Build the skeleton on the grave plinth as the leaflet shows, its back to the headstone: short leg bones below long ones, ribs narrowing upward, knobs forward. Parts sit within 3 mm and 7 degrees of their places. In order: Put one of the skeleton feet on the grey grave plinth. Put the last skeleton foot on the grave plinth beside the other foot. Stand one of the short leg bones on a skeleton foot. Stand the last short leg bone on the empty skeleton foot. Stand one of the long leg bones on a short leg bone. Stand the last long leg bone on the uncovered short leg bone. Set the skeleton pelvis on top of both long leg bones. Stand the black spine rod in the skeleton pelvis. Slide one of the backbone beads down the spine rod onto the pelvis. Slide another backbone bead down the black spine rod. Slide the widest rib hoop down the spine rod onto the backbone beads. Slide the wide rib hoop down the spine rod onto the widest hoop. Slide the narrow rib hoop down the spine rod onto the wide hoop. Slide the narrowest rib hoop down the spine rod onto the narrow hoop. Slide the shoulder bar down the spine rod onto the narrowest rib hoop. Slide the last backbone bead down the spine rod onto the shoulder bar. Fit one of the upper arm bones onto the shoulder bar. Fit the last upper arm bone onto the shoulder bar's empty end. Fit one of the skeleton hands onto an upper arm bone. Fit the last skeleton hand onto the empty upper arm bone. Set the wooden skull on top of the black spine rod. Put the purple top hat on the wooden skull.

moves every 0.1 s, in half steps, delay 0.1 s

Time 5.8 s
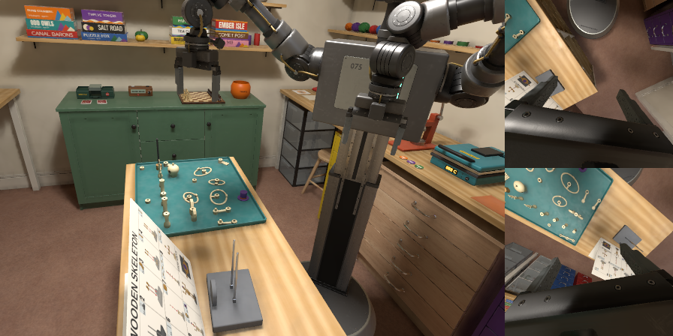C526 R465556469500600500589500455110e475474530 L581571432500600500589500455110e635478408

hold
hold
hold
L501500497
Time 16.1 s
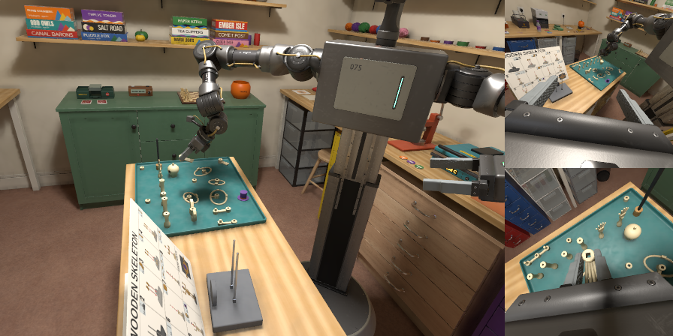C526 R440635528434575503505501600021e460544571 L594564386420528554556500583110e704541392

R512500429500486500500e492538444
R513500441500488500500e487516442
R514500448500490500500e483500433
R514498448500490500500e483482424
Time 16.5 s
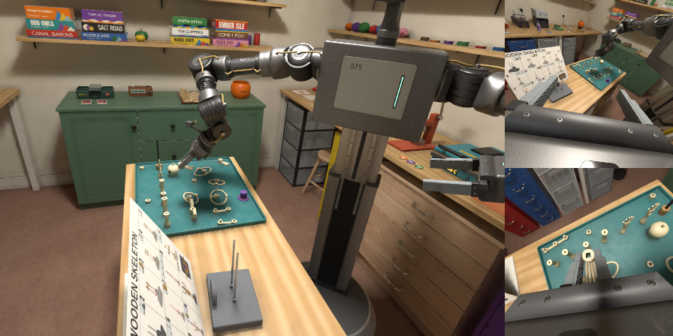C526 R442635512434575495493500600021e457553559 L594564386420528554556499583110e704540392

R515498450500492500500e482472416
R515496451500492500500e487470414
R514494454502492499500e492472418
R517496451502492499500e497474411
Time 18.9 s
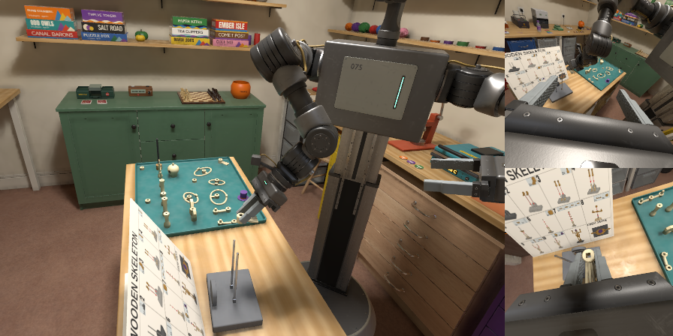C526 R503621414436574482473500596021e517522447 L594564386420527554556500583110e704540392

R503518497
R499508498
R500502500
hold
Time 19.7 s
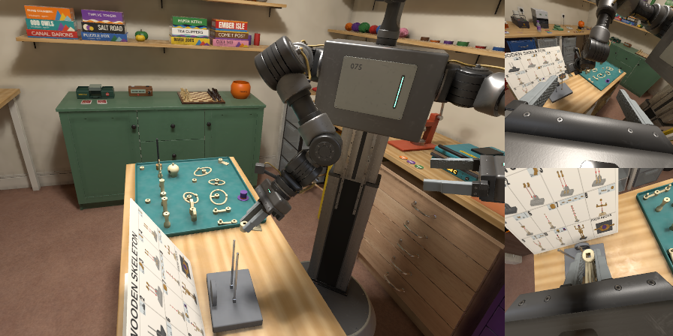C526 R504625412436574481472500596021e520525446 L594564386420528554556500583110e704540392

R472502467
R473504468
R482512480
R491518491
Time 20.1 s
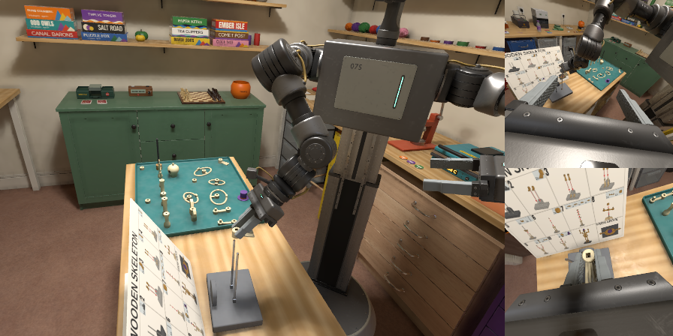C526 R499626405436574481472500596021e518527446 L594564386420528554556500583110e704540392

R498516496
R500512500
R501508502e496514500
hold
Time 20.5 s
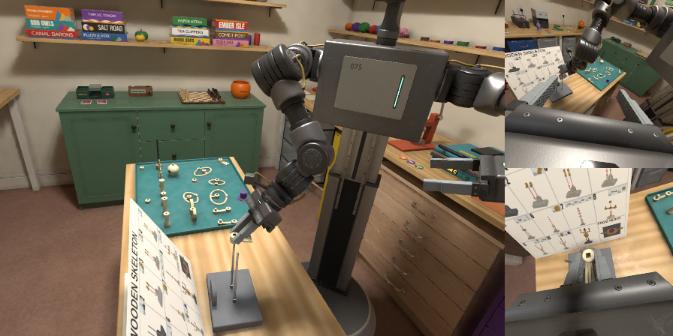C526 R498629405436574481472500596021e518530446 L594564386420528554556500583110e704540392

hold
hold
hold
R500522500
R500548500e498548501 Le500502500
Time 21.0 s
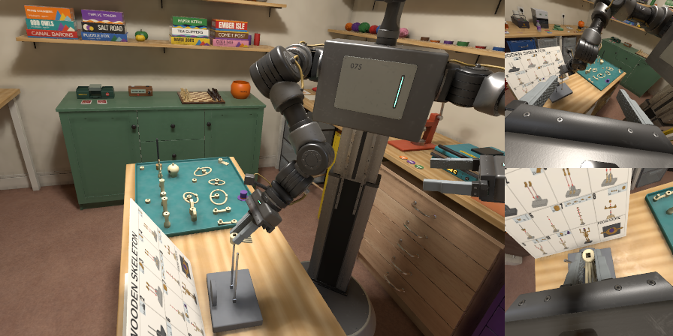C526 R498629405436574481472500596021e517531446 L594564386420528554556500583110e704540392

R500574500e495578504
R500588500e493592510
R500594500e499600512
R501594502e497602519
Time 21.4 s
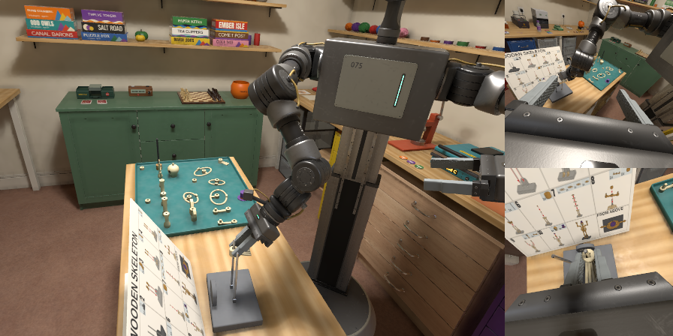C526 R498642405436574481472500596021e517545447 L594564386420527554556500583110e704539392

R502586499e500596524
R501582502e505586526
R499568503e506572524
R500548500e504548518
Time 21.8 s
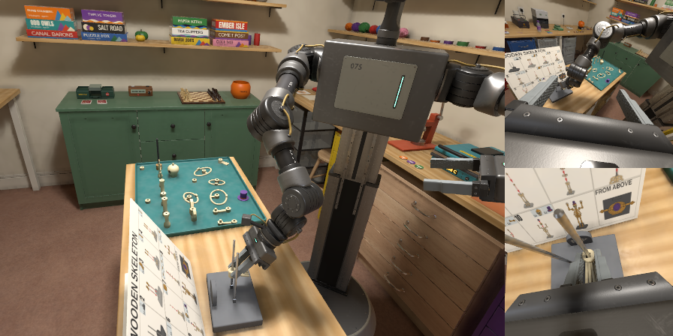C526 R498661405436574482472500596021e518565451 L594564386420528554556500583110e704540392

R500530500
R500518500
R502508499
hold
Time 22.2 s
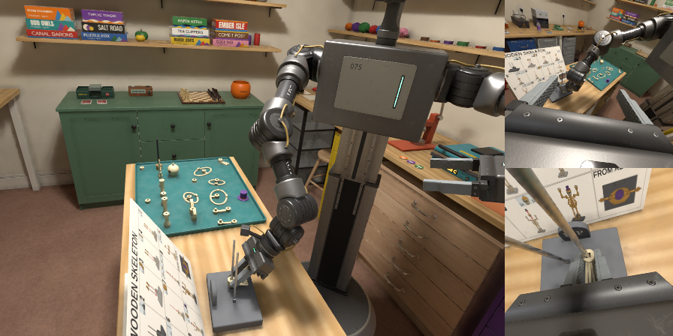C526 R498668405436574481472500596021e519572454 L594564386420528554556500583110e704540392

hold
hold
hold
hold
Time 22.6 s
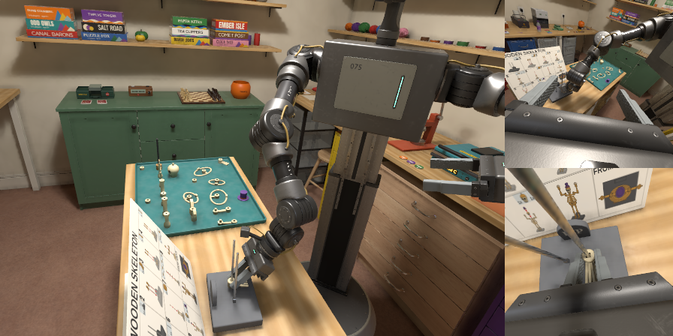C526 R498669405436574481472500596021e520573454 L594564386420528554556499583110e704540392

R500506500
R500512500
R501512502e498518510
R500508500
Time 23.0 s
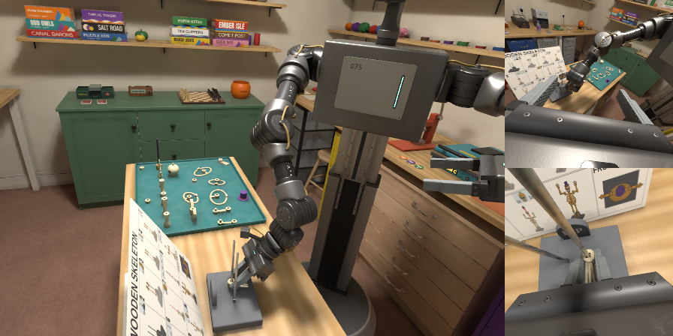C526 R498670405436574481472500596021e520574454 L594564386420528554556500583110e704540392

hold
hold
hold
R500502500500500500510
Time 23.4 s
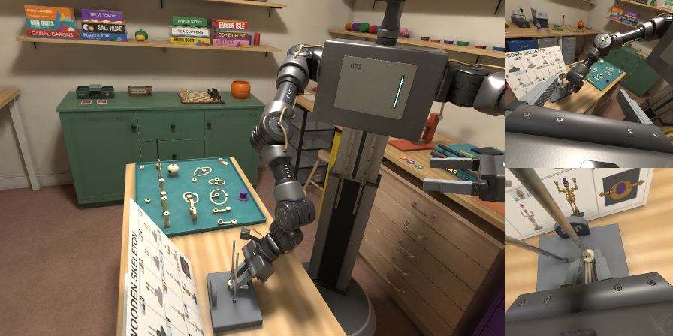C526 R498671405436574481472500596021e520576455 L594564386420528554556500583110e704540392

R500502500500500500509
hold
R498500501
R501496502
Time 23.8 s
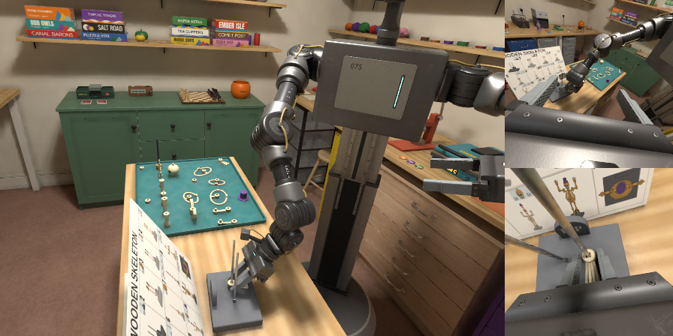C526 R498671405436574481472500596030e520576455 L594564386420528554556500583110e704540392

R516482506
R530466513501500497500
R536454536503502492500
R530454561504506485500e444458503
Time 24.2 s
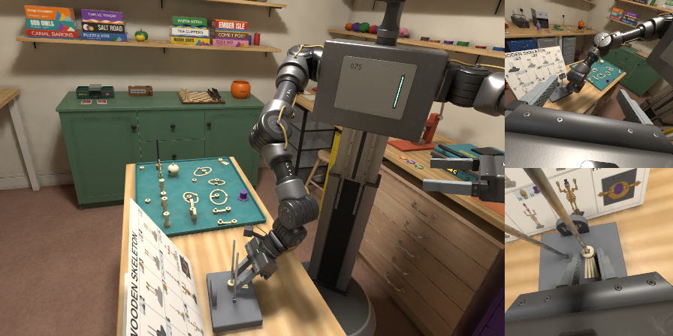C526 R501668406436575481471500596030e518574454 L594564386420528554556500583110e704540392

R509472588505508478500e423448513
R485494608507510473507e404452530
R473508620509512467500e389466555
R473510620509514465500
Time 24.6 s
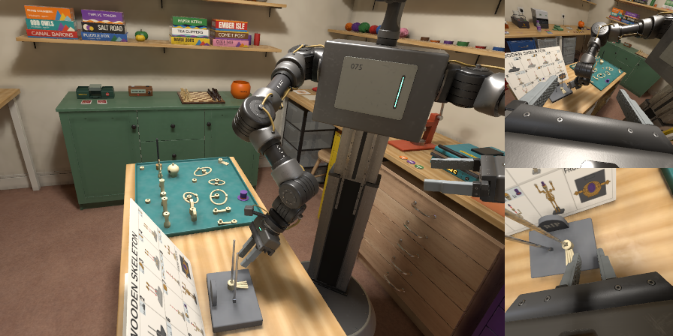C526 R504662422447583486476501597030e503564457 L594564386420527554556500583110e704540392

R474508617509514465500
R476508616508512468500
R477506618506512469500
R478506617505512472500
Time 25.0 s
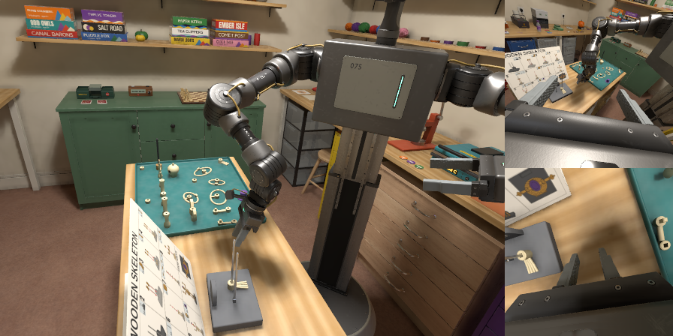C526 R499664446466594494485501599037e480561475 L594564386420528554556500583110e704540392

R478504617505512476500e424490613
R478504617502512479500e436488615
R479502615501510482500
R480502616502510484500
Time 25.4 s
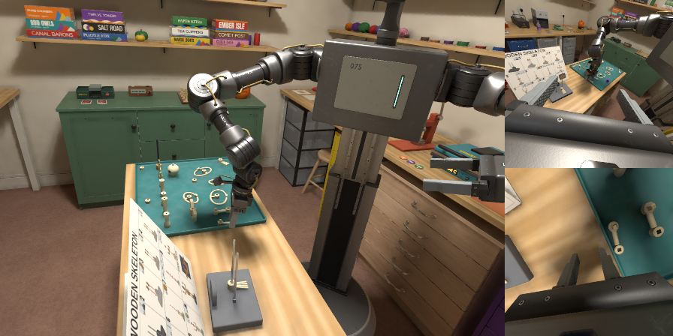C526 R494665470483598498493501600037e464559498 L594564386420528554556500583110e704540392

R482500616501512487500
R481500614501512488500
R481500614500512491500
R481498614499512492500
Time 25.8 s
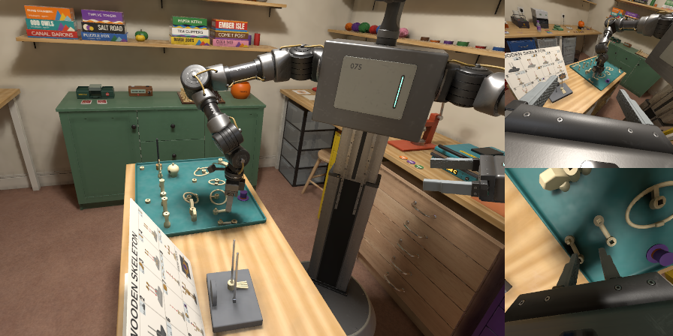C526 R490665494492600500501500600037e456557524 L594564386420527554556500583110e704540392

R482498616499512494500
R482498616500510496500
R483498613501510497500
R484498615499512498500
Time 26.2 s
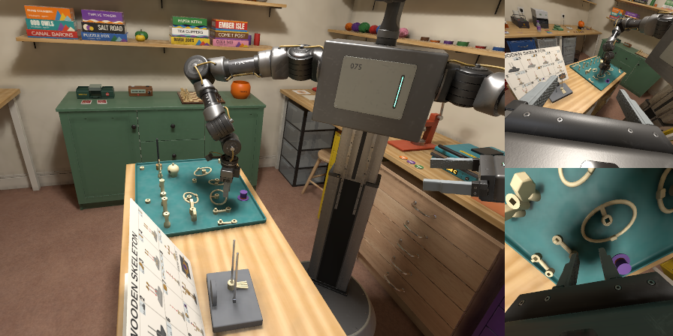C526 R487665517497600500509500600037e456552551 L594564386420527554556500583110e704540392

R484498615499512498500
R484498615499512498500
R484498615499512498500
R483496613500510500500
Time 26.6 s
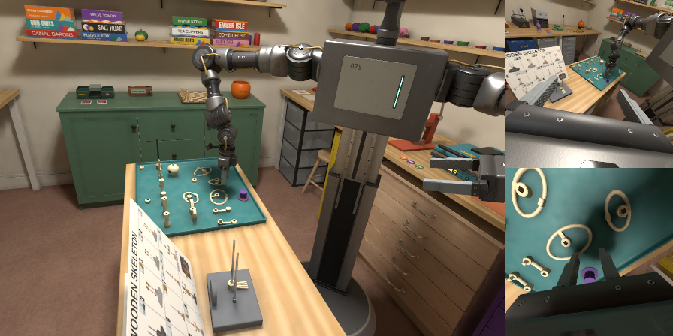C526 R483664542498600500518500598037e461544573 L594564386420527554556500583110e704540392

R482496616500510500500e523456551
R482496616500512500500e518458536 Le501498502
R483498613499512498500e513464523
R483498613499512498500e509476509
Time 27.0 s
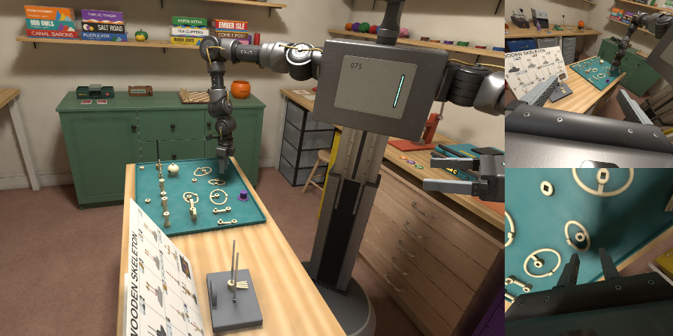C526 R480664565498600500525500597037e466535584 L594564386420527554556500583110e704540392

R482496611499512498500e498482496
R482498616500510500500e495500489
R482498616500510500500e490512483
R485500612500512500500e491528484
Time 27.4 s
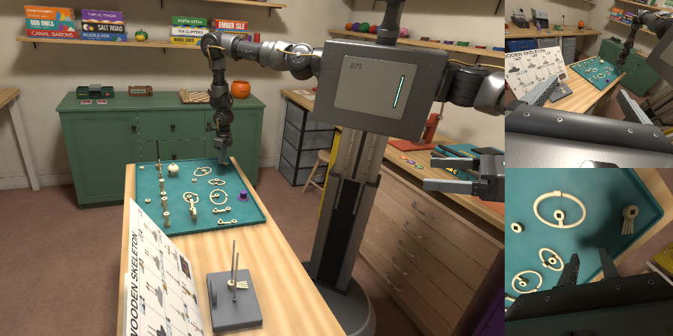C526 R476663589500600500533500594037e466531584 L594564386420527554556500583110e704540392

R484506600500510500500e492542488
R488520580500508500500
R494526551
R497526523500502500500
